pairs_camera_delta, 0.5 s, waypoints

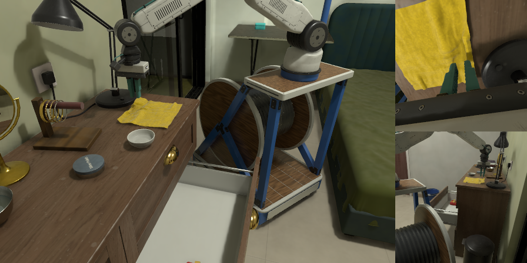R -234 -141 1029, 1 86 51, -98 -11 19, 14. Camera 912, 0 -86 -52

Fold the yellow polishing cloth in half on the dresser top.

position x=+6 y=-16 z=-1 rotation rx=+0.1 ry=+0.1 rz=-0.1
